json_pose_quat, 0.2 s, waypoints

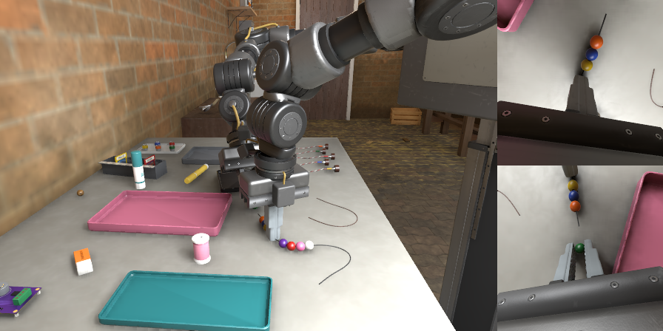R 537 -150 18, 4 49 -87, 100 -8 0, 15. L 556 -24 14, -1 -7 -100, -100 3 1, 0. Base. Camera 808 463 331, -37 -87 -33, -92 40 -2
{"right": {"position": [0.537, -0.150, 0.018], "rotation": [0.172, -0.710, -0.656, -0.189], "gripper": 0.015}, "left": {"position": [0.556, -0.024, 0.014], "rotation": [0.029, 0.695, -0.718, 0.023], "gripper": 0.000}, "base": [0.000, 0.000, 0.000]}

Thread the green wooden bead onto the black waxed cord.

{"right": {"position": [0.540, -0.143, 0.017], "rotation": [0.139, -0.724, -0.658, -0.152], "gripper": 0.010}}
